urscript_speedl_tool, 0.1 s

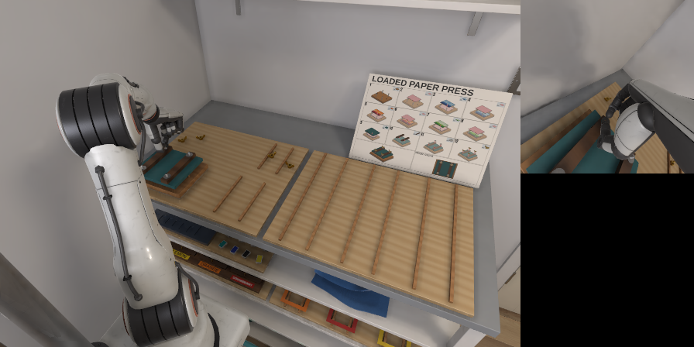R -369 653 919, 0 100 2, 11 -2 99, 6, tips 24 47 155, 25 84 157, 9 64 89, -15 61 79, -31 59 72. Base. Camera 742, -3 66 75, 100 5 0

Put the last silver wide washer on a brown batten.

speedl(in_tool([0.000, 0.002, 0.009, 0.00, 0.00, 0.00]), a=5)
rq_move(255)
set_thumb([0.000, 0.000, 0.000])
set_index([0.000, 0.000, 0.000])
set_middle([0.000, 0.000, 0.000])
set_ring([0.000, 0.000, 0.000])
set_little([0.000, 0.000, 0.000])
set_base([0.000, 0.000, 0.00])
